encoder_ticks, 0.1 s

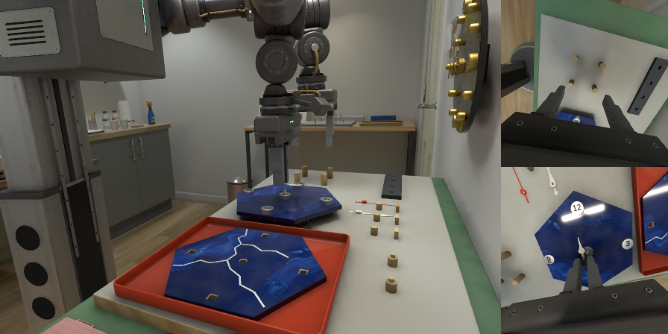R joints 91 11 -116 104 -65 -6 21, 455 -95 79, 0 0 -100, -33 -94 0, 11. L joints 95 9 -114 91 -67 4 65, 521 87 119, 0 0 -100, 96 -29 0, 70. Torso joints 839. Base. Camera 489 -671 234, -15 96 -22, 99 15 -5
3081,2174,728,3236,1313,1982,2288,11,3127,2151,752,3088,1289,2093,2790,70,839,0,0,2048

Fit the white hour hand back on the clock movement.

3081,2176,727,3235,1313,1983,2285,0,3127,2151,752,3088,1289,2093,2790,70,839,0,0,2048
